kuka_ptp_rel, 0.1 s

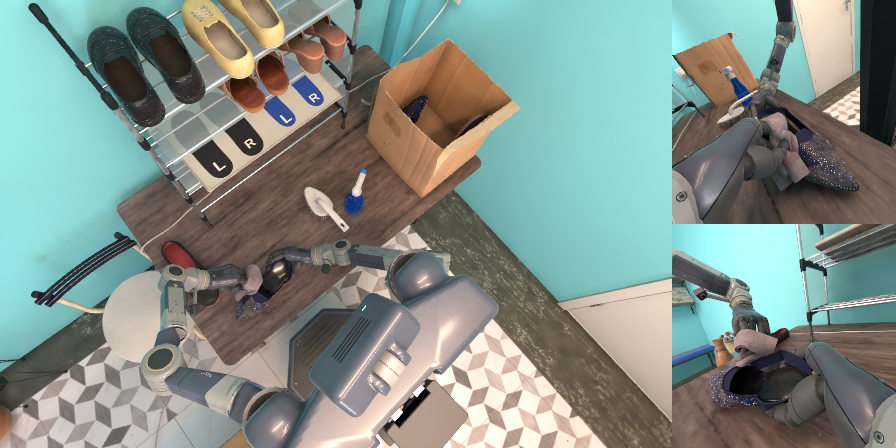R joints 93 29 -131 80 -35 25 103, 404 -24 44, 5 83 -55, 93 16 34, 49, tips 18 15 125, 21 80 126, 4 79 126, -12 78 122, -28 73 109. L joints 24 71 -119 45 -32 78 79, 439 103 68, -35 -9 -93, 30 93 -20, 0, tips 24 -70 111, 18 -83 126, 5 -35 119, -12 -61 122, -27 -63 109. Torso joints 619. Base. Camera 120 69 1467, 18 -24 -95, -69 -72 5

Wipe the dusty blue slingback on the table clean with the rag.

R: GRIP(34.7)
R: SET_ring({ring_x 0.3, ring_y -1.4, ring_z 0.3})
L: PTP_REL {A1 0.72, A2 0.03, A3 -0.15, A4 -0.05, A5 -0.09, A6 0.53, A7 -0.39}
